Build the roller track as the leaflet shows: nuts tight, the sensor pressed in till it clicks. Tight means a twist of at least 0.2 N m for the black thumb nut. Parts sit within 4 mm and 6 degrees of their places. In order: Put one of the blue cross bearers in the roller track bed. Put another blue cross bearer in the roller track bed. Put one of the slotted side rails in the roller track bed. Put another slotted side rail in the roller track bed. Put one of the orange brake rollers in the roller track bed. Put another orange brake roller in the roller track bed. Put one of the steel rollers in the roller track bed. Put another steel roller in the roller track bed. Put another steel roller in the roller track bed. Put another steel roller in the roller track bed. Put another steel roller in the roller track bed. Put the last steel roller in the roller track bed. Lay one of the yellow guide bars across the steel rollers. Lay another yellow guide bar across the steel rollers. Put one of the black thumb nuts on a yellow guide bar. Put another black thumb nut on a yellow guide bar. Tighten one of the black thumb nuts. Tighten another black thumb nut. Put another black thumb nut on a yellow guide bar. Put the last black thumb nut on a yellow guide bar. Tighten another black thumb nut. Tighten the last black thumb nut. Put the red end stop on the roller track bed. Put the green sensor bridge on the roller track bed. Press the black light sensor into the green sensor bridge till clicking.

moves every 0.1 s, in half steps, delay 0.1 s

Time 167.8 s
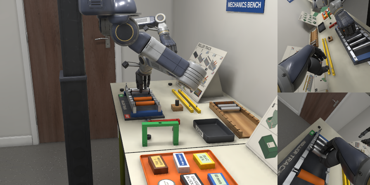C517 R500613638498599515482485597015t516530624i521560625m504559626r487557621l472555609e549573540 L535583687500600500468500595025t515474625i521433626m504433625r487432622l473431609e455541720

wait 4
R499500496502498499500
R499502496500496497500
R499504498500496497500
R499504498500498497500
R499504498500498497500
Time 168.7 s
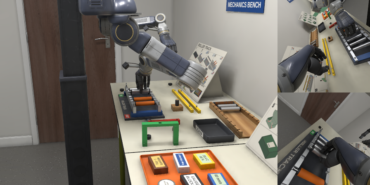C517 R500614638500599515480485597015t516530624i521560625m504559626r487557621l472555609e549573540 L535583687500600500468500595025t515474625i521433626m504433625r487432622l473431609e455541720

R499506498500498497500
R500510497
R498512497
R498516497502500499500
R499516498e500500497
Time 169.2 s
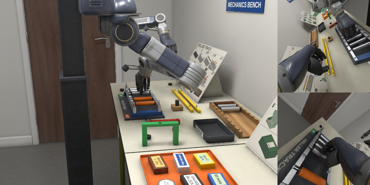C517 R500617638501599516479485597015t516530624i521560625m504559626r487557621l472555609e548574539 L535583687500600500468500595025t515474625i521433626m504433625r487432622l473431609e455541720

R499508498t498516495r501496498e503496500
R498502497e500498500
hold
hold
Rr500498499
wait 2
Rt499508498i500496499m500498499r500499499
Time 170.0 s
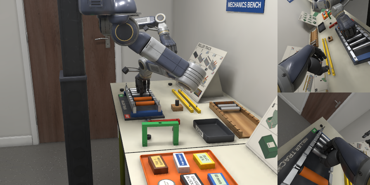C517 R500618638501599516479485597015t515530624i521560625m504559626r488557621l472555609e548574539 L535583687500600500468500595025t515474625i521433626m504433625r487432622l473431609e455541720

Rt501500500i500499500m500499500r500499500
Rt500498500i500501500m500502500r500501500l500502500
Rt500497500i500503500m500503500r500503500l500503500
Rt499497500i500503500m500504500r500504500l500504500
Rm500503500
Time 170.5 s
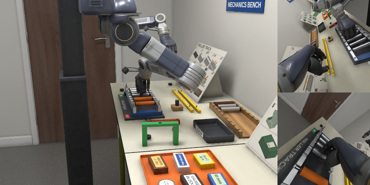C517 R500618638501599516479485597021t516526624i521562626m504562626r488559621l472558609e548574539 L535583687500600500468500595025t515474625i521433626m504433625r487432622l473431609e455541720

R499500498t500501500
Rm500502500
hold
Rm500503501
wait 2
R500482497t500493500i500509500m500513501r500511500l501510500
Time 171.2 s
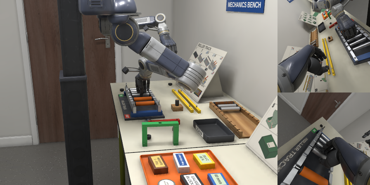C517 R500618638501599516479485596021t516527624i522563626m504562625r488561621l472559609e548574539 L535583687500600500468500595025t515474625i521433626m504433625r487432622l473431609e455541720

R506462495m500515500l500512500
R530454487m500509499r500510500l501511500
R559456476m500501499l500508500
R579470466500502503500
R591486462m500498500
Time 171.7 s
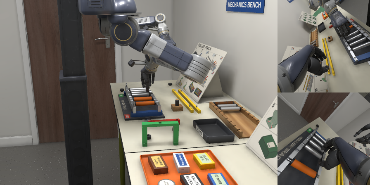C517 R512608634501599516479485597038t515520624i522572626m504574625r487573621l473574609e554562531 L535583687500600500468500595025t515474625i521433626m504433625r487432622l473431609e455541720

R594498462500502500500
R594506462500502500500t500501500m500499500
R594510462500502503500
R594510462500504503500
R593510461
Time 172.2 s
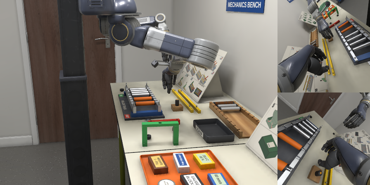C517 R539610624500599516482485597037t516521624i522572626m504573625r487573621l473575609e554547515 L535583687500600500468500595025t515474625i521433626m504433625r487432622l473431609e455541720

R593510461500502500500
R591510462
R593512464500502500500e484526485
R594512462e490520493
R594510462500502500500e493522500
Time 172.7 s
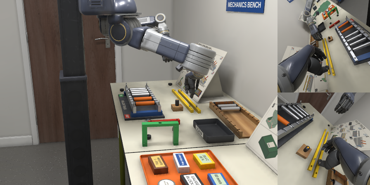C517 R566613613499599516484484597037t516521624i522572626m504573625r487573621l473575609e549553508 L535583687500600500468500595025t515474625i521433626m504433625r487432622l473431609e455541720

R593510464e497522510
R593510464498502501500e504514519
R594510462e511506524
R593510464500502500500e514506532
R588510464500502500500e515506536
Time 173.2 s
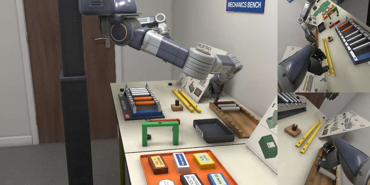C517 R592616604498599516486484598037t516521624i522572626m504573625r487573621l473575609e550557513 L536583687500600500468500595025t515474625i521433626m504433625r487432622l473431609e455541720

R576512468500502500500e518502541
R552516476
R528516487
R509510496
R500502497
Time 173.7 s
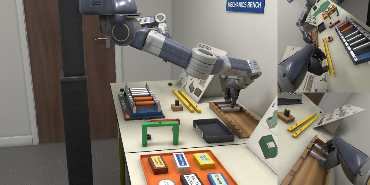C517 R605620599498599516487484598037t516521624i522572626m504573625r487573621l473575609e553558520 L536583687500600500468500595025t515474625i521433626m504433625r487432622l473431609e455541720

hold
hold
hold
R497510500500502500500t499504500i499494500m500495500r500496500l500495500
R497522500
R497526500t500504500i500494499m500495500r500496500
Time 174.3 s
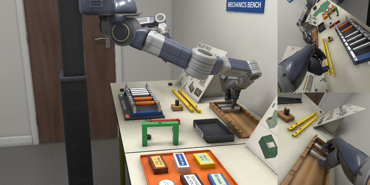C517 R605622599498599516488484598032t515523624i521570626m504571625r487571621l473573609e552559521 L535583687500600500468500595025t515474625i521433626m504433625r487432622l473431609e455541720

R499522498t500504500i500494499m500495500r500496500l500495500
R499512498i500494500m500495500r500496500l500495500
Rt500503500i500496500m500495500r500496500l500495500
Rt500504500i500496500m500495500r500496500l500495500
Rt500504500i500501500m500495500r500496500l500495500
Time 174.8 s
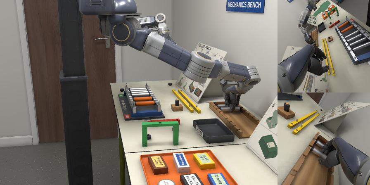C517 R605626599498599516488484598020t515528624i521562625m504563625r488565621l472565609e552561522 L535583687500600500468500595025t515474625i521433626m504433625r487432622l473431609e455541720

Rt500504500i500501500m500495500r500496500l500495500
Rt500502499i500498499m500499499r500493500l500495500
Rt501508497i500494498m500498498
Rt501514495i500491497m500496497r500499500
Rt501516495i500491498m500495498r500497499
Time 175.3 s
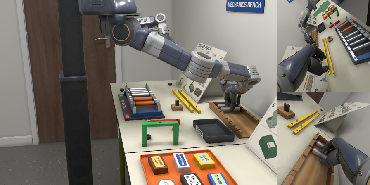C517 R605626599498599516487484598016t515530624i521561625m504561625r487559622l472558609e552561522 L535583687500600500468500595025t515474625i521433626m504433625r487432622l473431609e455541720

hold
R498494497
R499480498r501497499
R494462499
R469450505e499474468
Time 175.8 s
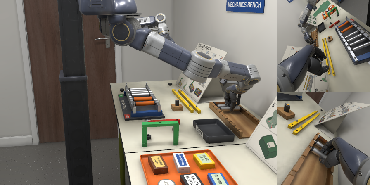C517 R605623599498599516488484598015t515531624i522561625m504561625r487559622l472558609e552559520 L536583687500600500468500595025t515474625i521433626m504433625r487432622l473431609e455541720

R439448515
R415462523
R401478528500498500500e484492462
R398486531e487490470
R397488529501498502500e491492477
